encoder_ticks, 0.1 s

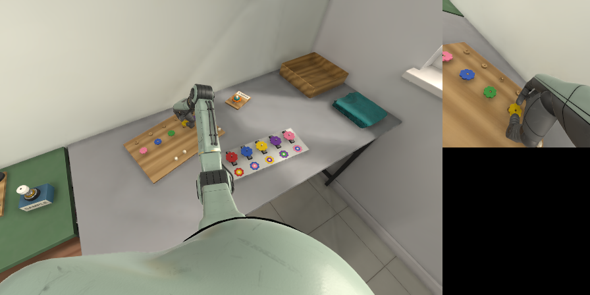R joints -33 38 72 22 -80 -35, 623 453 39, 0 0 -100, 35 94 0, 12, tips 22 34 129, 24 78 131, 8 52 80, -13 49 71. Torso joints 570. Base. Head 24 54. Camera 97 30 740, 54 24 -81, 41 -91 0
1678,2482,2865,2294,1141,1647,12,22,34,129,24,78,131,8,52,80,-13,49,71,570,0,0,2048,2322,2663

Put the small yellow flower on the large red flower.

1705,2452,2943,2305,1085,1643,0,22,38,126,25,71,128,8,52,77,-13,50,69,570,0,0,2048,2321,2663
